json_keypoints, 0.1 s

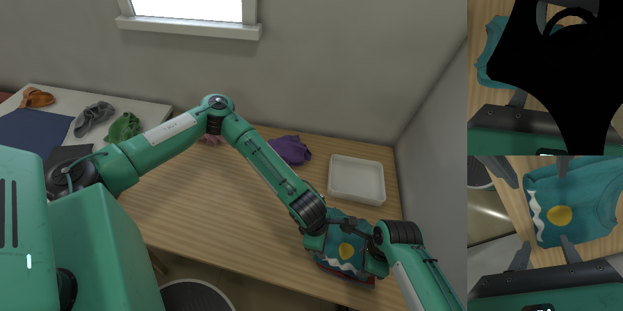R 645 -143 123, 1 3 -100, 79 61 3, 56. L 583 -51 124, 28 -27 -92, -78 -63 -5, 56. Base. Camera 258 -172 871, 27 58 -77, 88 -47 -5
{"right": {"points": [643.1, -146.2, 243.3, 614.9, -166.4, 122.3, 674.6, -120.0, 124.4]}, "left": {"points": [549.9, -18.7, 234.2, 554.0, -75.1, 121.8, 612.8, -27.6, 125.6]}, "base": [0.0, 0.0, 0.000]}

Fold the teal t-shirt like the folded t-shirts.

{"right": {"points": [652.8, -150.9, 237.0, 621.6, -172.3, 117.1, 675.7, -119.4, 117.4]}, "left": {"points": [552.1, -35.9, 229.1, 556.9, -94.0, 117.6, 610.9, -41.1, 118.0]}}
